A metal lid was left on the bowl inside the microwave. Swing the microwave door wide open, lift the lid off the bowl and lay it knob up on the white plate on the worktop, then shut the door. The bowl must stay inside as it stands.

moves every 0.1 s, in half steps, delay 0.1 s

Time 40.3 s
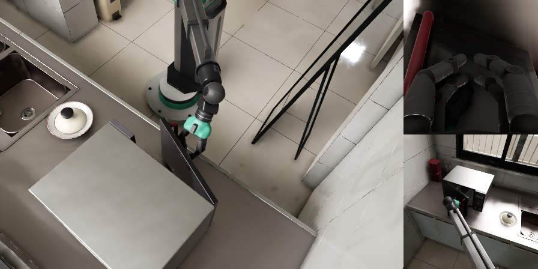C559 R498768389467579448584500446010t518487647i518512647m482513646r482488647e512719445

R455500473500498500500
R465500475500496500500
R470498478
R474498481
R479500483
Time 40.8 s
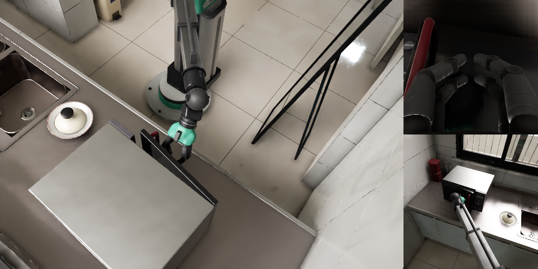C559 R487768382469579447586500448010t518487647i518512647m482513646r482488647e503719439

R483500484500498500500
R485498484
R482498479
R479500475r500497501
R480500473r500495503
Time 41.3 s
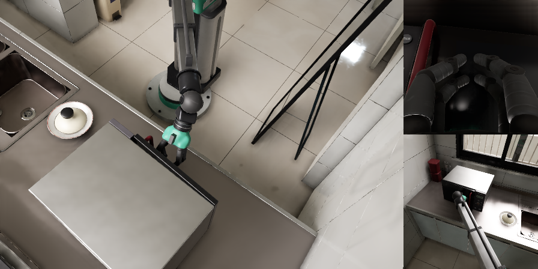C559 R484768379469579447586499449010t518487647i518512647m482513646r482491644e500719436

R483498475
R488498481r500492504
Rr500491505
Rr500490505
R492498484t500497500i500504500m500503500r500485506
R504500499r500484506
